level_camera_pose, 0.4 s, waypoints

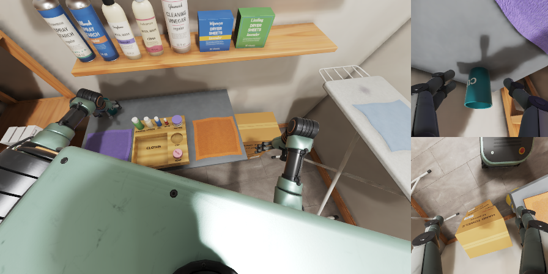R 330 636 240, 0 100 0, -96 0 26, 126, tips 0 -75 146, 12 74 147, -12 74 147. L -567 650 508, -31 87 39, -78 0 -62, 86, tips 0 53 146, 12 -51 146, -12 -51 147. Base. Camera 728, 0 89 46, 100 0 0
R582659310500600500404500526126t500500500i500500500m500500500 L358663377469587539422500438086t500500500i500500500m500500500 B500500500

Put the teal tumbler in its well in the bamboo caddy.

L347666390469587539422500438076t500495500i500507500m500506500
